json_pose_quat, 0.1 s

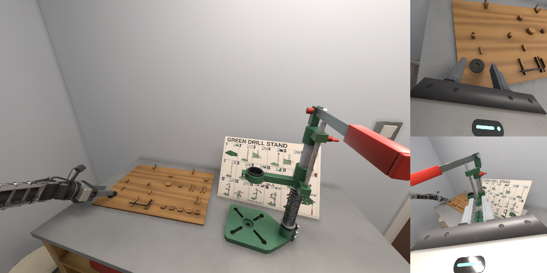R 410 -277 368, 59 80 -3, 80 -59 0, 15. L 426 662 52, 78 -10 -61, -13 -99 0, 54. Base. Head 22 20. Camera 126 36 511, 87 36 -34, 38 -92 0
{"right": {"position": [0.410, -0.277, 0.368], "rotation": [0.314, -0.642, -0.322, -0.621], "gripper": 0.015}, "left": {"position": [0.426, 0.662, 0.052], "rotation": [0.027, 0.897, -0.057, 0.438], "gripper": 0.054}, "base": [0.000, 0.000, 0.000], "head": [0.391, 0.351]}

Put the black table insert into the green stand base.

{"left": {"position": [0.433, 0.659, 0.040], "rotation": [0.026, 0.897, -0.056, 0.438], "gripper": 0.056}}
